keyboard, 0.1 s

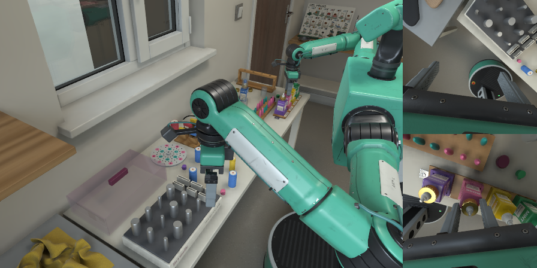R 456 679 1396, 0 100 -1, 7 1 100, 36. L 21 468 490, -2 100 -1, 3 1 100, 110. Base. Camera 783, 0 56 83, 100 0 0

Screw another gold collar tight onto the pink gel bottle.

R> x36
